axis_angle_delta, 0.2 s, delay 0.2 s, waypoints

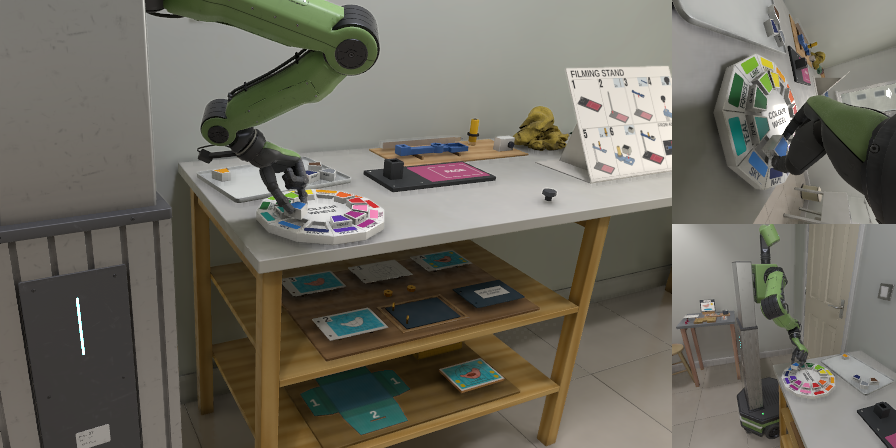R 73 -452 59, -49 -28 -83, 44 -90 4, 18, tips 15 24 124, 15 68 125, 7 45 63, -10 43 56. Base. Camera -940 90 488, 78 -49 -38, -51 -86 6

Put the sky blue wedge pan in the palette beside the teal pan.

position: 0.1 -0.1 -1.2; rotation: 0.69 -0.69 -0.23 2.1; gripper: 0.3; thumb: 0.1 1.4 -0.3; index: 0.2 -1.3 -0.3; middle: 0.0 0.0 0.0; ring: 0.0 0.0 0.0
base: 0.0 0.0 0.0
